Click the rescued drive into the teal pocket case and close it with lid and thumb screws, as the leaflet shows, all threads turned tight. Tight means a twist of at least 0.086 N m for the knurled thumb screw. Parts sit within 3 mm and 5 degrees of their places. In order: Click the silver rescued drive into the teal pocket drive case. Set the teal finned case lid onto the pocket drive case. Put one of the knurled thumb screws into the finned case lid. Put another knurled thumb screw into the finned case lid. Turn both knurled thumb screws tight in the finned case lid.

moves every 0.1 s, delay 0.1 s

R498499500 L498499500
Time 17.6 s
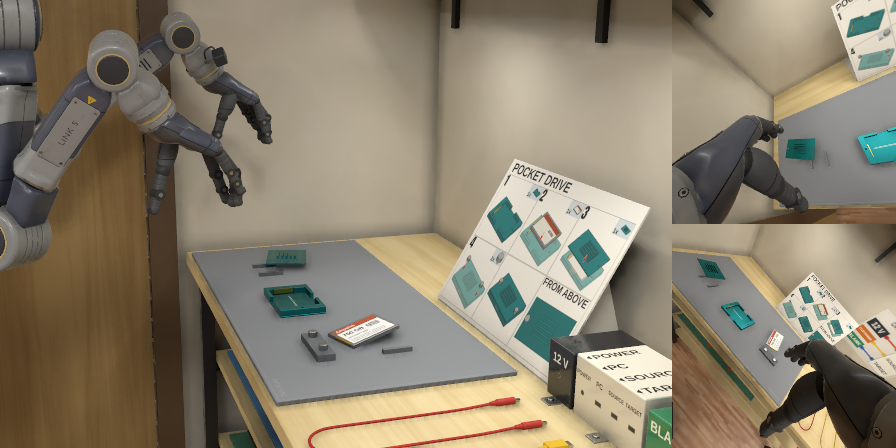C515 R447578577500600500583500556096t515488623i521606624m504606625r487607622l472604602e383588565 L454575696500600500417500444096t515512623i521394624m504394625r487393622l472396602e370571675

B503499495
B511497481
B520494464
B528491450
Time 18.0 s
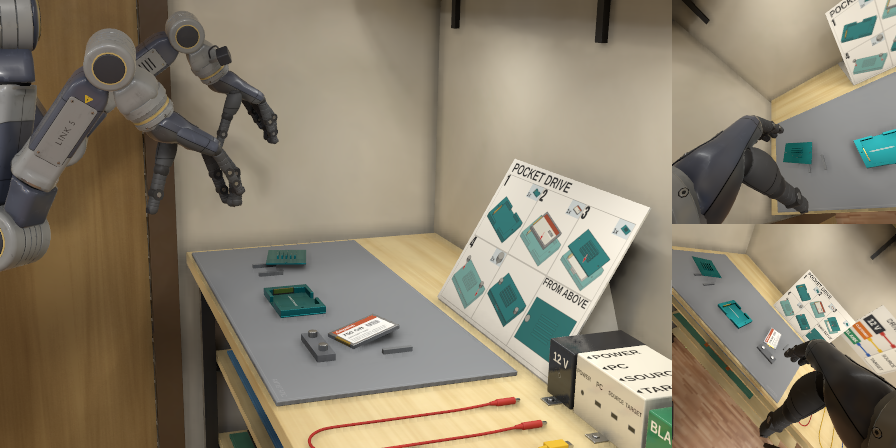C515 R448577574501600500585499553096t515488623i521606624m504606625r487607622l472604602e384588564 L459574693500600500415500447096t515512623i521394624m504394625r487393622l472396602e374571675

L505502500 B534489441
B536488438
B534489441
B528491450
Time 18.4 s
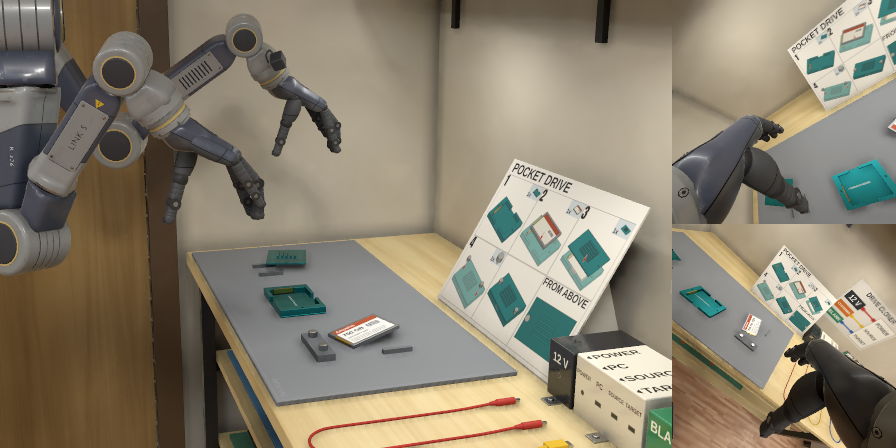C515 R458578558500600500593500537096t515488623i521606624m504606625r487607622l472604602e391588561 L490575673499600500407499463096t515512623i521394624m504394625r487393622l472396602e400571671

B520494463
R494498500 B510497481
hold
hold
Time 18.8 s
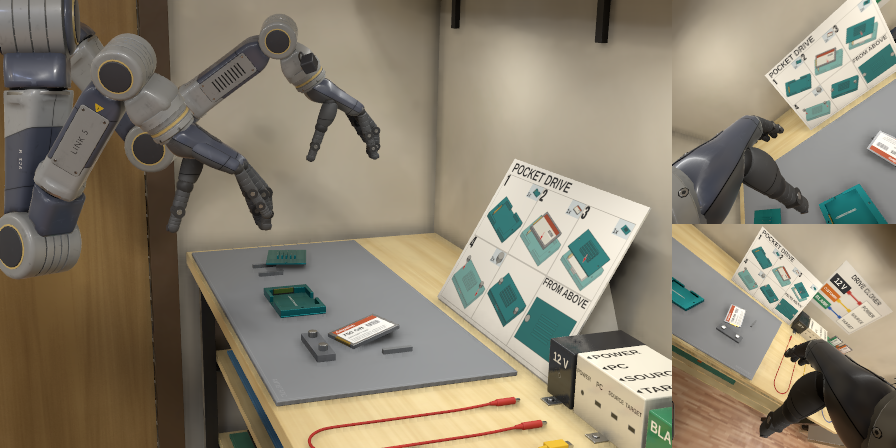C515 R460578549500600500596500528096t515488623i521606624m504606625r487607622l472604602e395588558 L503575660499600500404500472096t515512623i521394624m504394625r487393622l472396602e416571666

hold
hold
hold
hold
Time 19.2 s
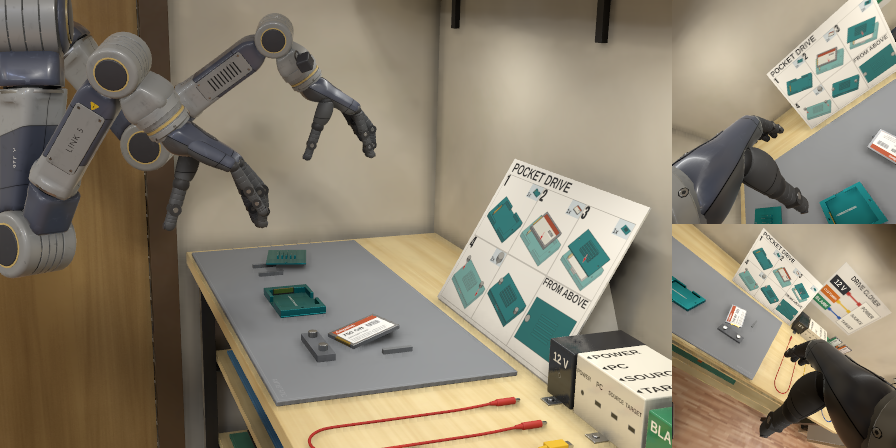C515 R459578550500600500596500528096t515488623i521606624m504606625r487607622l472604602e395588558 L502575661500600500404500472096t515512623i521394624m504394625r487393622l472396602e416571666

hold
hold
hold
hold
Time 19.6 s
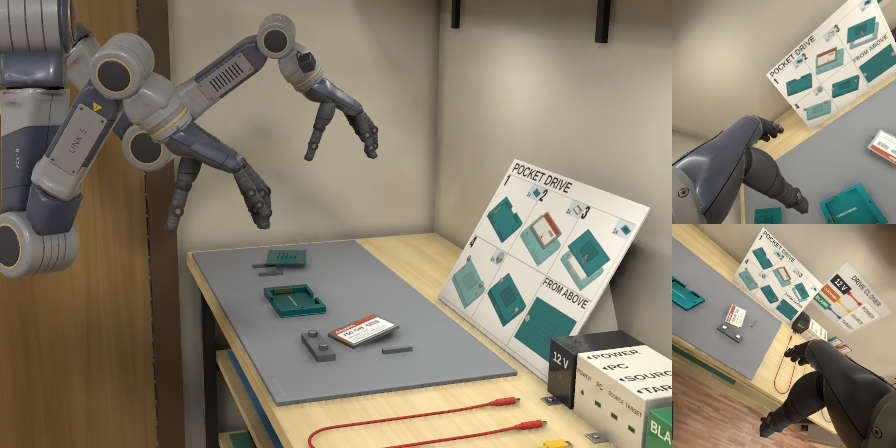C515 R459578549500600500596500528096t515488623i521606624m504606625r487607622l472604602e395588558 L502575661500600500404500472096t515512623i521394624m504394625r487393622l472396602e416571666

R499501500 L499501501
R500506500e500506499 L500506500e501506500
R499512501e501513498 L499512500e501512500
R498517501e501518497 L498517500e501518500
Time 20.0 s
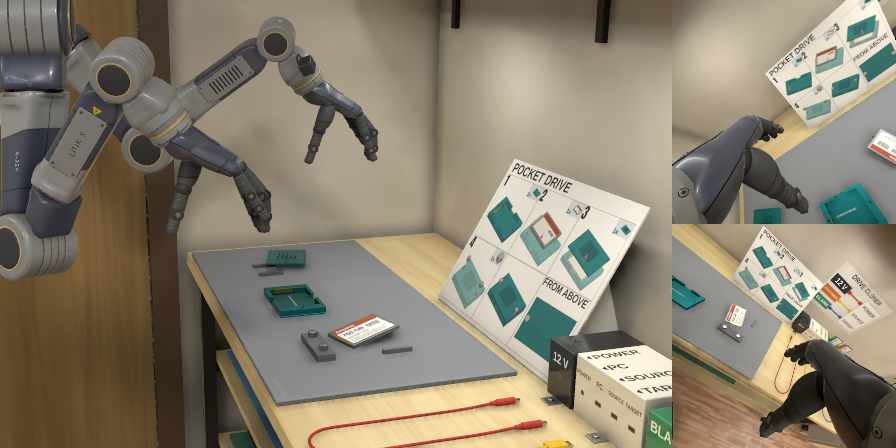C515 R460581549500600500596500528096t515488623i521606624m504606625r487607622l472604602e395591558 L502578661500600500404500472096t515512623i521394624m504394625r487393622l472396602e416573666

R498521500e499521502 L498520501e500521500
R499525500e498521509 L499525501e498522500
R499523501e499520507 L499523501e499521500
R498520501e500520501 L498520501e500520500
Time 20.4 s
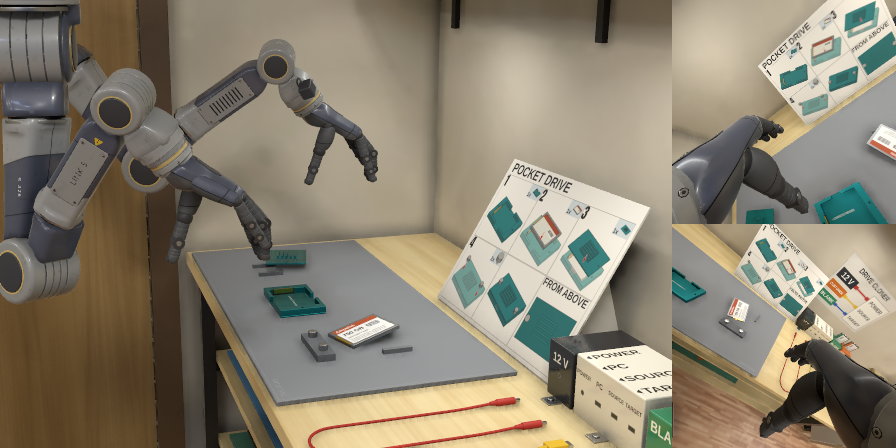C515 R460591549500600500596500528096t515488623i521606624m504606625r487607622l472604602e394600561 L502588661500600500404500472096t515512623i521394624m504394625r487393622l472396602e415583666

R498519501e500520498 L498519500e501520500
R499520500e500520499 L499520500e501520500
R499520500e500520500 L499520500e500520500
R499520500e500520500 L499520500e500520500
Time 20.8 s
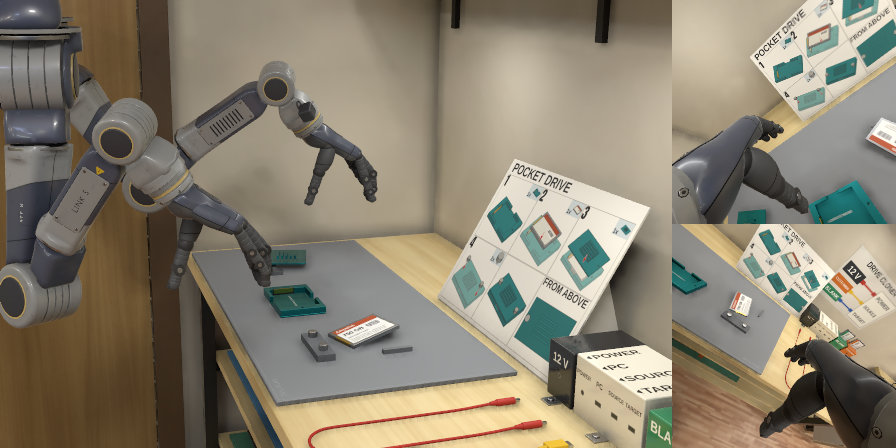C515 R459600549500600500596500528096t515488623i521606624m504606625r487607622l472604602e394609561 L502597661500600500404500472096t515512623i521394624m504394625r487393622l472396602e415592666

R499518501e501520497 L499518500e501519500
R499518501e501520497 L499518501e501519500
R498520500e500520500 L498520501e500520501
R498520500e500520499 L498520500e500520501
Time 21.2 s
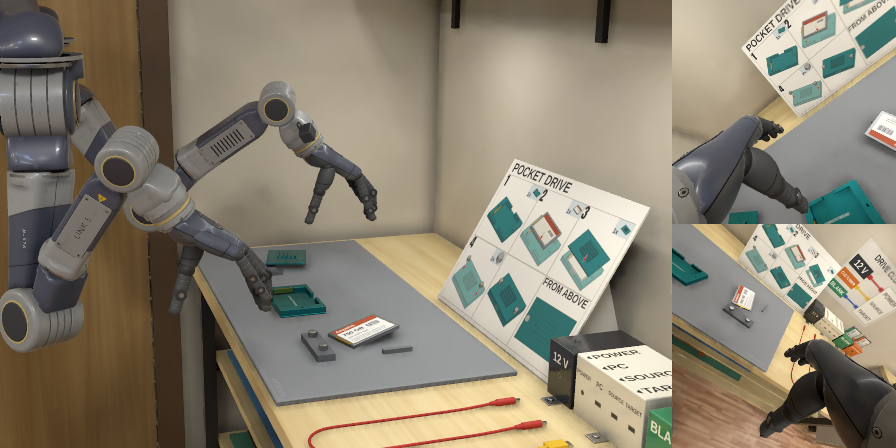C515 R459609549500600500596500528096t515488623i521606624m504606625r487607622l472604602e394618561 L502606661500600500404500472096t515512623i521394624m504394625r487393622l472396602e415601666

R499520501e500520499 L499519500e501520500
R499520500e500520499 L499519500e501520500
R499519500e501520498 L499519501e501520500
R499516500e502520494 L499517501e502519500
